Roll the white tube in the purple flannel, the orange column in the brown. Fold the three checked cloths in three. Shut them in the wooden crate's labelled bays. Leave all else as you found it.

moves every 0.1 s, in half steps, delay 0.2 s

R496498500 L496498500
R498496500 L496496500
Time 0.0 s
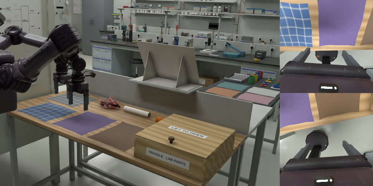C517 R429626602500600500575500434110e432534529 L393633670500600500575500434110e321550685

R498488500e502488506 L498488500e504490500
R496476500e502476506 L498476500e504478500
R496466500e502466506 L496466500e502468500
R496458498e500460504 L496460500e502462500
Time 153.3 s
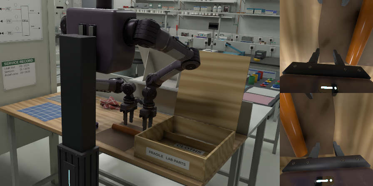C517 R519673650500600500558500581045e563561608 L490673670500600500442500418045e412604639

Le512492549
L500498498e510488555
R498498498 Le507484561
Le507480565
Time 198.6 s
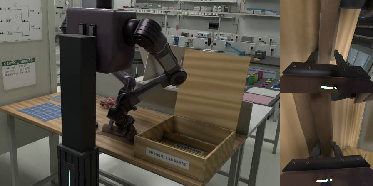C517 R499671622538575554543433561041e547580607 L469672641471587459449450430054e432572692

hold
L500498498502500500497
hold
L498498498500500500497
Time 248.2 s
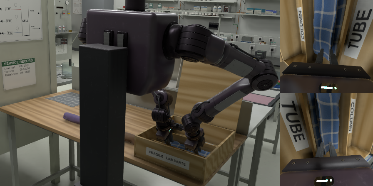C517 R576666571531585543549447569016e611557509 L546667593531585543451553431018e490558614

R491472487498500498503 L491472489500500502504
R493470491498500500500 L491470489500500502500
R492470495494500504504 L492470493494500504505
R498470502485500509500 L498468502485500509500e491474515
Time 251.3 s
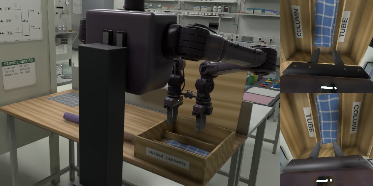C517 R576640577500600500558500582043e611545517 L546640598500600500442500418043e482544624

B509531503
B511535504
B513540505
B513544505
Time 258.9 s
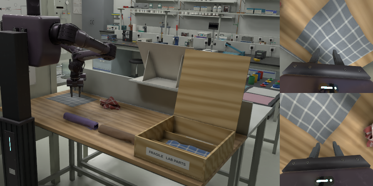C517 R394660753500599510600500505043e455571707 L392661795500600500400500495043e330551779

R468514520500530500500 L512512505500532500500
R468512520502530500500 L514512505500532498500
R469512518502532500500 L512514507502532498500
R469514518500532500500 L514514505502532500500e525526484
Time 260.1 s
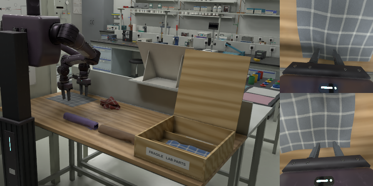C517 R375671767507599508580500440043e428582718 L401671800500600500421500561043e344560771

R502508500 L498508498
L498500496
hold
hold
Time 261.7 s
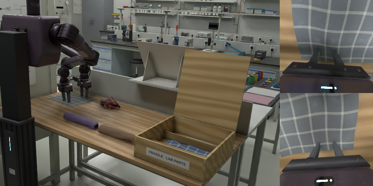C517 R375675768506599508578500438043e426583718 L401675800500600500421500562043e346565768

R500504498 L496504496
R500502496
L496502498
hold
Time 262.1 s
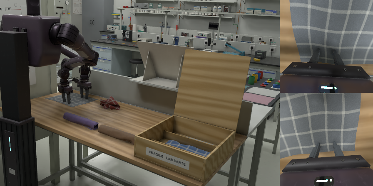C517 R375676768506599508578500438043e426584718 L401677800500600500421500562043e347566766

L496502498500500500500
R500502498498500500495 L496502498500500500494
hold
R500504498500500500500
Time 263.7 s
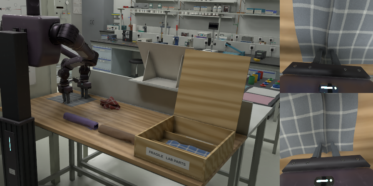C517 R375676768506599508579500438029e425584718 L401677800500600500421500562028e347566766

hold
hold
R502504496500500500495 L496502496500500500495
hold
hold
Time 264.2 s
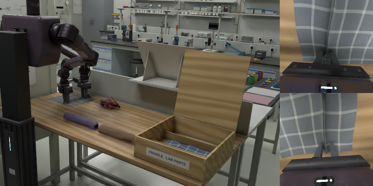C517 R375676768506599508579500438023e426584718 L401677800500600500421500562023e347566766

R500504498
R500504498500500498495 L496502496500500500495
hold
hold
hold
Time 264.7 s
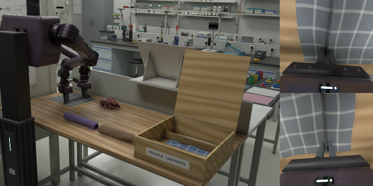C517 R375676768506599508579500438014e425584718 L401677800500600500422500562013e347566767

R502504496500500500496 L496502498500500500496
hold
hold
hold
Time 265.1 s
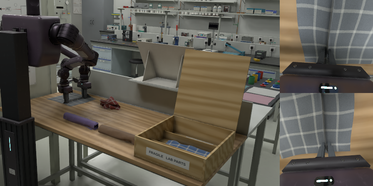C517 R375676768507599508579500438009e425584718 L401677800500600500422500562010e347566767

R502504498500500500497 L498502496500500500497
hold
R502502496500500500504 L498502496
hold
R502504496500500500497 L498502496500500500497
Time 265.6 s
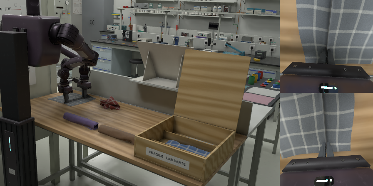C517 R375676768506599508579500438003e426584718 L401677800500600500422500562005e347566767

hold
hold
R500504496498500500497
hold
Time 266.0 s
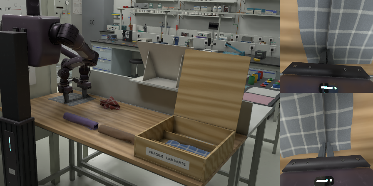C517 R375676768506599509579501438005e426584718 L401677800500600500422500562002e347566766

hold
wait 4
R500496496 L498496496
R502488496 L498486496
R502472498 L494470500500498500500
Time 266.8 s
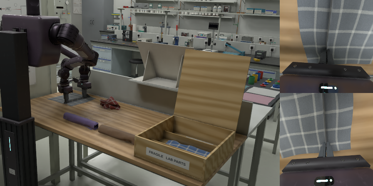C517 R375676768506599508579500438002e425584718 L401677800500600500422500562002e347566766

R500456496502496500500 L490456499500496500500
R501446492500488498500 L484444501500488500500
R503440490500482498500 L482438501500482500500
R505438490500482500500e523468508 L480436500500482500500
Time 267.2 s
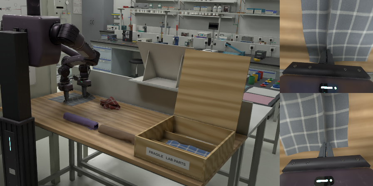C517 R376671768506599508579500439002e428582718 L401671801500600500421500561002e344562771

R507440488500482500500e525452514 L482438501498482500500
R511442485498480500500e527440518 L484442497498480500500
R515446483498480500500e531436514 L486446493500480502500
R517450481500478500500e531438508 L487450491500478502500
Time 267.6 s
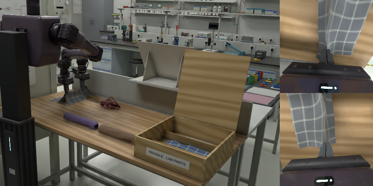C517 R377658766505599510587500451002e433575720 L397658802501600500413500550002e335553777

R520452477500476500500e534442501 L489452489500476500500
R524454476500476500500e534444497 L489456485500474500500
R524456476498474500500e535446493 L489456483500474500500
R524456476498474500500e533444490 L489458481500476500500e488476503
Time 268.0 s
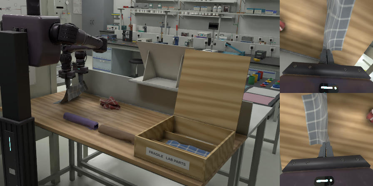C517 R380646762504599510594500466002e440561722 L394647800500600500406500534002e329547780

R526458476500476500500e533440486 L491458481500476500500e492468503
R528462476500476500500e531442482 L490462477500476502500e496468500
R530466478500476500500e530444480 L492466473500476502500e496470500
R528472480500476500500e526450480 L494472473500474500500e494480500
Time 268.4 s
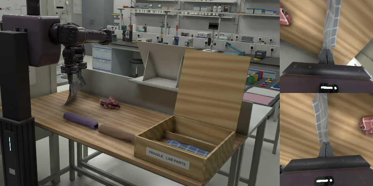C517 R386637757502599511599500485002e448548720 L392637797501600500401500515002e324541782

R523478484498474500500e522466480 L494478475498474500500e496482500
R521482486498474500500e522480480 L494482475498476500500e500480498
R523482486500476500500 L496482474500476500500e500484498
R523484486500476500500 L496482470500476500500e500486498
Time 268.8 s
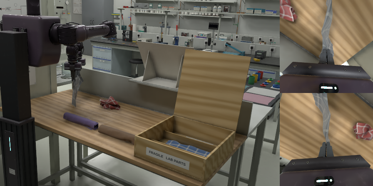C517 R392631753500599510600500504002e454538715 L391631792500600500400500496002e322535782

R525486484500476500500 L496484468500476500500e502480496
R525486484500476500500 L496484468500474500500
R525484486500474500500 L496484468500474500500
R525484486500474500500 L494486469500476500500e500490498
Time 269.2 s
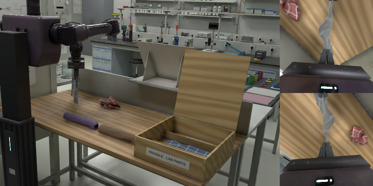C517 R397627751498599510597500523002e459535709 L390628786500600500403500477002e321531781

R525486488500476500500 L494486469500476502500e506480494
R525486486500476500500 L496484468500476500500e504486496
R525484486500476500500 L496484468500476500500e502494498
R523484486500476500500 L496484470498476500500e504490496
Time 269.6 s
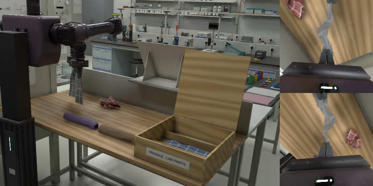C517 R403624748495599509591500541002e464532703 L389624779500600500409500459002e320528781

R523486486500476498500 L496486468498476500500e504482494
R525486486500474498500 L494486469500474500500e502486496
R525486484500474500500 L494486469500474500500
R523484486500476500500 L494484467500476500500
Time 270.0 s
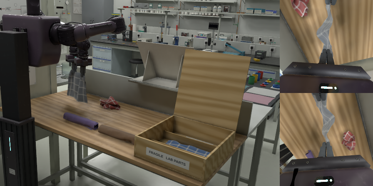C517 R409621745494599509582500557002e468530696 L389621773500600500418500443002e320525780

R525484486500476500500 L494486467500476500500e504490496
R525486486498476500500 L496486470500476500500e507478492
R523486486500476500500 L496484470500476500500e507482492
R523484486500476500500 L494484467500476500500
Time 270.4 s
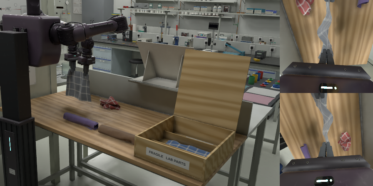C517 R415618742492599507569500572002e472528689 L388618766500600500431500428002e320523780

R523484486500476500500 L494484469500476500500
R521488488500478500500 L494488473500478500500e506492496
R517490489500482498500 L494490477500482500500e506488494
R511492493500486498500 L495492484500486500500e506488494
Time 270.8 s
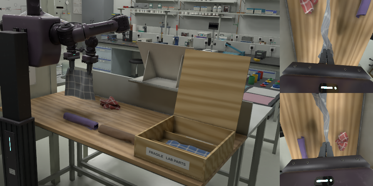C517 R421615739491599506554500584002e474527682 L387615759500600500445500416002e321520779

R506494494500492500500 L497494490498492500500e504488494
hold
hold
hold
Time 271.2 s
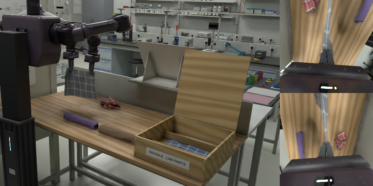C517 R424613737491599505545500589002e475526679 L387613756500600500455500411002e321517778

hold
hold
R496498498
R494498498 L496500500
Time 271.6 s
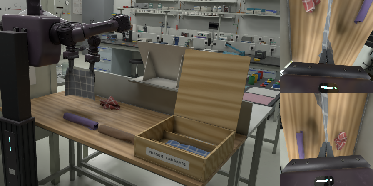C517 R424613737490599505545500589002e475526678 L387613756500600499455499411002e321517777

hold
L496500500502498500500
hold
L496498498500500500500
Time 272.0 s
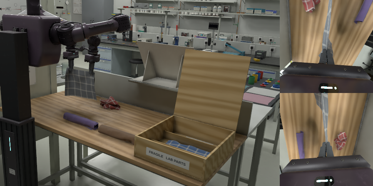C517 R424613737491599505545500589002e475526679 L387614756500600499455499411002e321517778

hold
R498492500e498488506 L498492498e502494500
R498478500e498474506 L498478500e502480500
R496462500e498462504 L496462500e502466500
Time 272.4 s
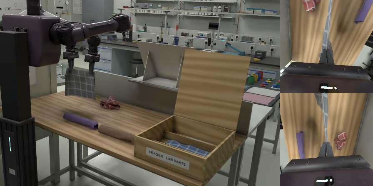C517 R424613737491599505545500589002e475526679 L387614756500600500455500411002e321517777

R496452498e498458504 L496452498e500458500
R496450498e500456504 L496452498e500456500
R496458498e500458506 L496460498e502460500
R498472498e500470506 L498472500e504472500
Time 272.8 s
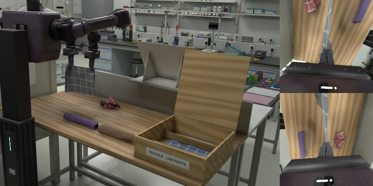C517 R424606738491599505545500589002e475519679 L387606756500600500455500411002e321510777

hold
R498498500
hold
hold
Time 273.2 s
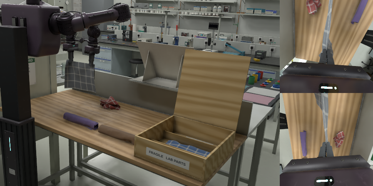C517 R424600737491599505545500589002e475512679 L387600756500600500455500411002e322503778

hold
hold
hold
hold
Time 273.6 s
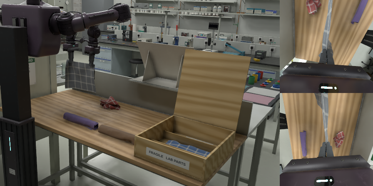C517 R424600737491599505545500589002e475512679 L387600756500600500455500411002e321503777

hold
hold
hold
hold
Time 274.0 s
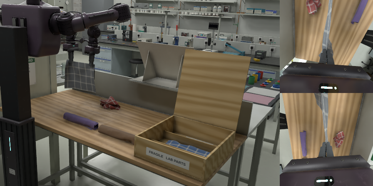C517 R424600737491599505545500589002e475512679 L387600756500600500455500411002e321503777

hold
hold
hold
hold
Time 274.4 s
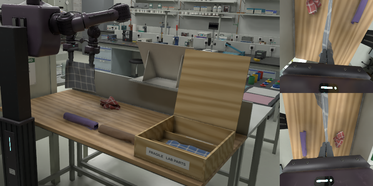C517 R424600737491599505545500589002e475512679 L387600756500600500455500411002e321503777

hold
hold
hold
hold
B499497500
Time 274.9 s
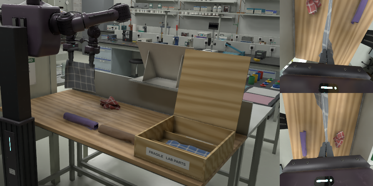C517 R424600737491599505545500589002e475512679 L387600756500600500455500411002e321503777

B498493499
B497489498
B495485498
B494480498
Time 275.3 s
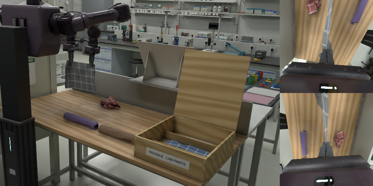C517 R425600737491599505545500589002e476512677 L388600756500600500455500411002e323503777

B493476497
B491473496
B490470496
B489466496
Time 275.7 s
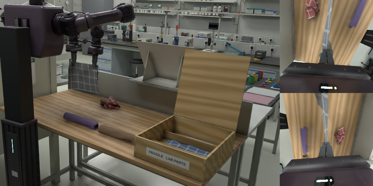C517 R431600730491599505546500589002e482512670 L395600749500600500454500411002e330503771

B488462496
B487459495
B487456494
B486453494
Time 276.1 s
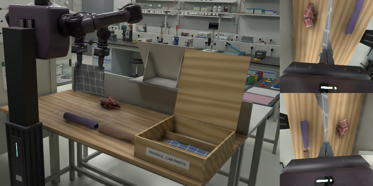C517 R443600718491599505547500588002e494512658 L407600737500600500453500412002e342503760

B484450494
B483448494
B483446493
B483444493
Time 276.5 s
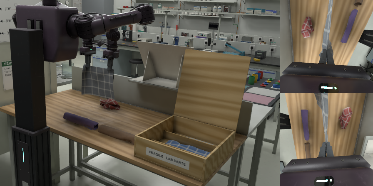C517 R460600701491599505549500587002e509512640 L424600721500600500452500412002e359503745

B482443493
B481441492
B481440492
B481439492
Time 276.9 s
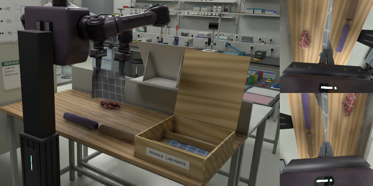C517 R479600680491599505551500586002e527512618 L443600701500600500450500413002e379503726

B480438492
B480438492
B480438493
B481438493
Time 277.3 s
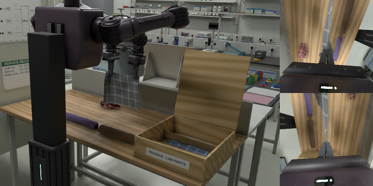C517 R500600657491599506553500585002e546512594 L465600678500600500448500415002e401503705

B481439492
L496500500 B481440492
B481441493
B482442493
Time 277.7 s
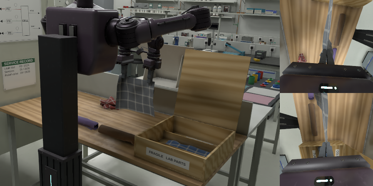C517 R520600633491599506555500584002e564512569 L485600655500600500446500416002e422503684

B482444493
B483446493
B483448493
B484450494
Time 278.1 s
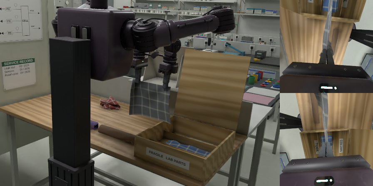C517 R538600610491599506556500583002e581512545 L504600633500600500444500417002e442503663

B485453495
B487456495
B487459494
B488463495
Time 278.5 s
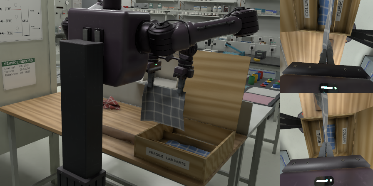C517 R554600590491599506558500581002e595512524 L520600613500600500442500418002e458503645

B489466496
B491469496
B492473496
B493477497
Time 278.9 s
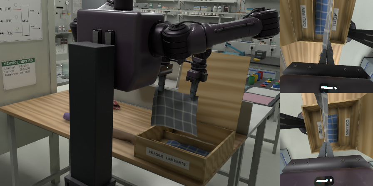C517 R565600574491599506559500581002e606512508 L532600598500600500441500419002e470503631

B493480498
B495484498
B497489499
B498493499
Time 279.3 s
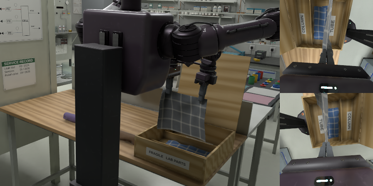C517 R573600564491599506560500580002e612512498 L539600589500600500440500420002e478503622

hold
hold
hold
hold
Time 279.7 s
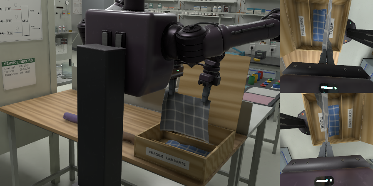C517 R575600561491599506560500580002e615512494 L542600586500600500440500420002e481503619

hold
hold
hold
hold
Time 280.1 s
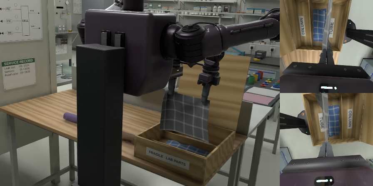C517 R574600561492599506560500580002e614512494 L541600586500600500440500420002e481503619

hold
hold
hold
hold
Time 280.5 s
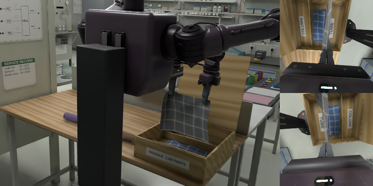C517 R575600561492599506560500580002e614512494 L542600586500600500440500420002e481503619

R498504502 L500504502
R502510506 L502510506
R507518511 L505520512500502500500
R509528517500502500500 L510528521
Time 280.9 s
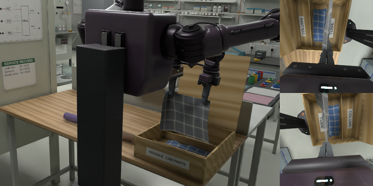C517 R575601562492599506560500580002e615513494 L542601586500600500440500420002e481504619

R512538521 L516534525
R516542523500502500500 L518540527500502498500
R514542521 L516542525502504498500
R511540517500502498500 L512542521
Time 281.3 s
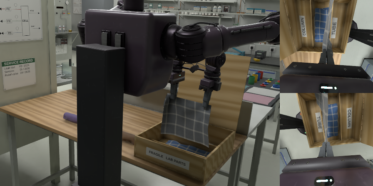C517 R578608566491599506561500579002e615515498 L545608591500600500439500421002e483507619

R505538508 L505540510
R500536502 L498538502500500500500
R494534496e499512510 L494534496e514518497
R493532491 L492530493
